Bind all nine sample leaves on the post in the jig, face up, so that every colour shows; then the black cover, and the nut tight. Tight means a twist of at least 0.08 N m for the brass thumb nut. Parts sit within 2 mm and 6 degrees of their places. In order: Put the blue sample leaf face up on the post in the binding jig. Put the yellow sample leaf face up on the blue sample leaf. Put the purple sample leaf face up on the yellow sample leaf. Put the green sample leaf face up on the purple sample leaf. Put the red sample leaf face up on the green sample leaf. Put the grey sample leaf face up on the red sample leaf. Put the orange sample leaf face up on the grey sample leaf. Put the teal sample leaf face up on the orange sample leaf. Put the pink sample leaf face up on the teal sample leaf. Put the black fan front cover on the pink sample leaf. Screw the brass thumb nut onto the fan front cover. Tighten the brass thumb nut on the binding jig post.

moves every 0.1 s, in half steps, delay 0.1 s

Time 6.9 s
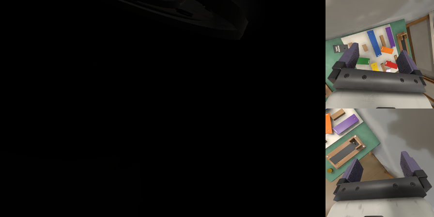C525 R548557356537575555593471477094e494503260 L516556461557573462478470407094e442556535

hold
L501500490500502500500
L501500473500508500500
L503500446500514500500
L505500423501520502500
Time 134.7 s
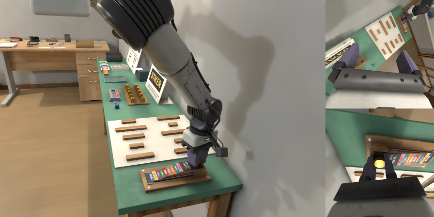C525 R533602387500600500409500458024e489496351 L494519509546574450456470415094e441527594

R500504500500594500500
R500502500500594500500
R500502500500594500500
R500504500500594500500
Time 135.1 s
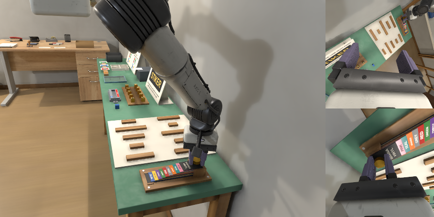C525 R533602386500600500405500531024e487498351 L494519509546574450456470415094e441527594

R500504500500594500500
R501504502500594500500
R501504502500594500500
R500504500499594498500
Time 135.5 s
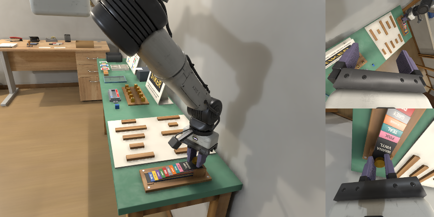C525 R533602387499600500438500578024e486499351 L494519509546574450456470415094e441527594

R500502500499594498500
R500502500502594499500
R500504500502594499500
R501504502500594500500
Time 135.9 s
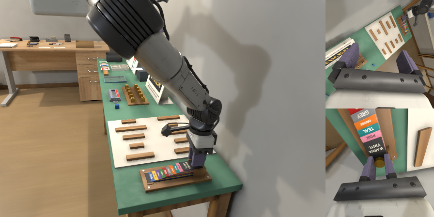C525 R533602387500600500500500600024e485500350 L494519509546574450456470415094e441527594

R501504502500592500500
R500502500500592500500
R500504500500594500500
R500504500500594500500
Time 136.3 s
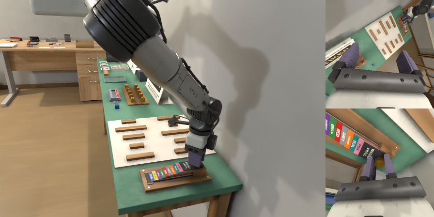C525 R533602387500600500568500574024e483502350 L494518509546574450456470415094e441527594

R500504500502594499500
R500504500502594499500
R500504500500594500500
R500504500500592500500
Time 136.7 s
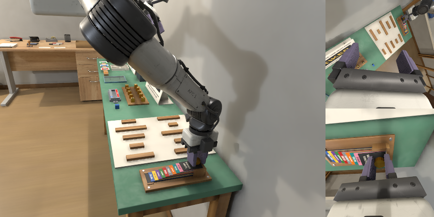C525 R533602387500600500597500524024e482504350 L494518509546574450456470415094e441527594

R500506500500582500500
R500506500500550500500
hold
hold
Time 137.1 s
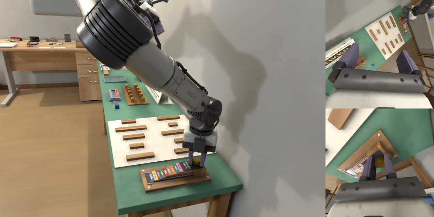C525 R533602387500600500597500478024e481505350 L494518509546574450456470415094e441527594

R500500500
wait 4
R500500500500500500514
R500500500500500500510
hold
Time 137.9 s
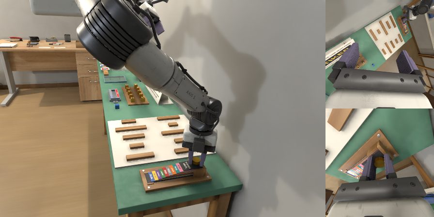C525 R533602387500600500597500478024e481505350 L494518509546574450456470415094e441527594

hold
hold
hold
R500502500500476500500
R500504500500432500500
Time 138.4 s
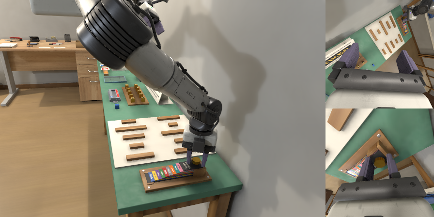C525 R533602387500600500598500479034e481505350 L494518509546574450456470415094e441527594

R500504500500400500500
R500502500500390500500
R502500499500388500500
R502500499500388500500
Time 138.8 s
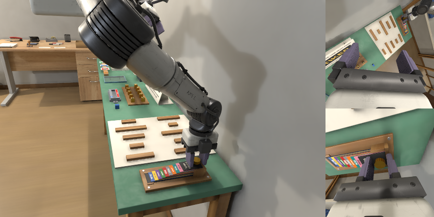C525 R533602387500600500589500546034e482504350 L494518509546574450456470415094e441527594

R500502500500386500500e510490501
R500500500500388500500
R500500500500388500500
R499500498500388500500
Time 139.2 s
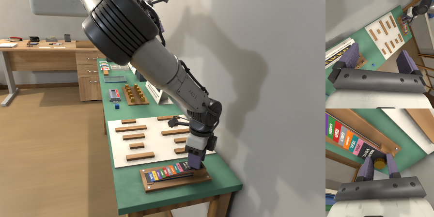C525 R533603387500600500518500598034e483502350 L494518509546574450456470415094e441527594

R500500500499388498500
R502500499499388498500
R500500500500386500500
R500500500500388500500e511490503
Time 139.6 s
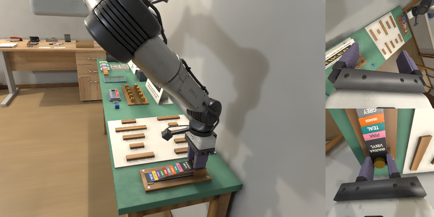C525 R533603387500600500450500587034e484501350 L494518509546574450456470415094e441527594

R500500500500388500500
R502500499500386500500
R499500498498386501500
R500500500500388500500
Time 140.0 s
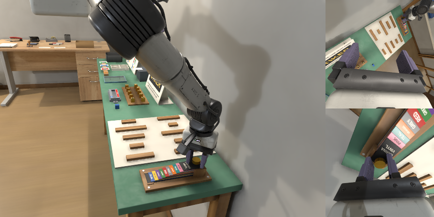C525 R533603387500600500403500524034e486500351 L494518509546574450456470415094e441527594

R500500500500388500500
R500500500500388500500
R500500500499386498500e508490502
R500500500500386500500
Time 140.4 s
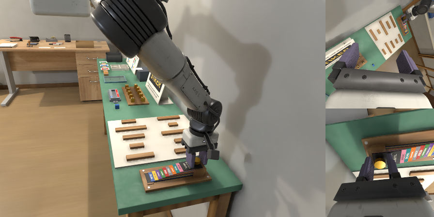C525 R533603387500600500421500439034e487499351 L494518509546574450456470415094e441527594

R500500500500388500500
R500502500500388500500
R500500500500388500500
R500500500500388500500
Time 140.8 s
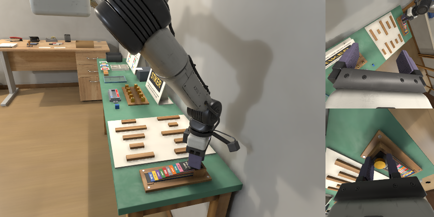C525 R533603387500600500480500402034e488498352 L494519509546574450456470415094e441527594

R500500500500412500500
R500500500500454500500
R500500500
hold
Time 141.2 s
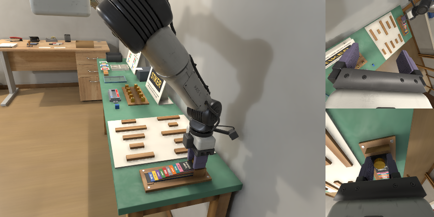C525 R533603387500600500530500405034e489497352 L494519509546574450456470415094e441527594

R500500500500500500481
hold
hold
hold
